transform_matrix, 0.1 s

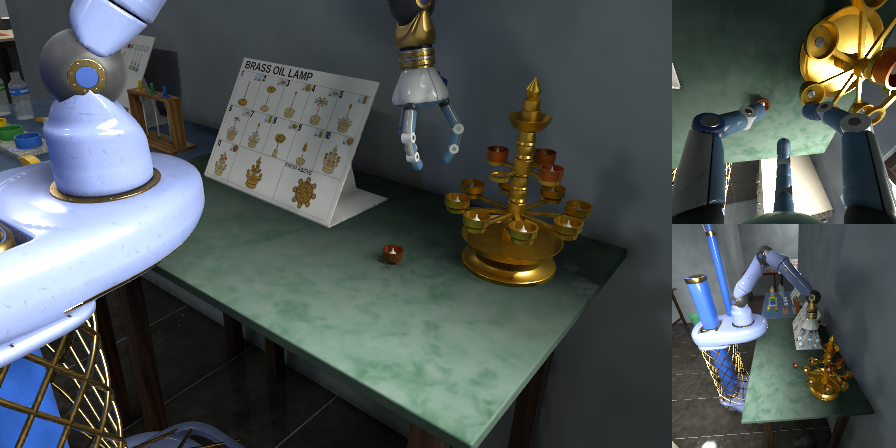R 453 -335 179, -9 -22 -97, -41 -88 24, 50, tips 0 -33 147, 28 16 146, -29 16 146. Base. Camera -359 -763 500, 71 55 -44, 61 -79 0
matrix: 0.908 -0.409 -0.085 0.453 -0.418 -0.881 -0.221 -0.335 0.015 0.236 -0.972 0.179; gripper: 0.050; thumb: 0.000 -0.033 0.147; index: 0.028 0.016 0.146; middle: -0.029 0.016 0.146
base: 0.000 0.000 0.000

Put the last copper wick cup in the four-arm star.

matrix: 0.889 -0.446 -0.100 0.414 -0.457 -0.864 -0.210 -0.325 0.007 0.232 -0.973 0.136; index: 0.029 0.016 0.146; middle: -0.029 0.016 0.147
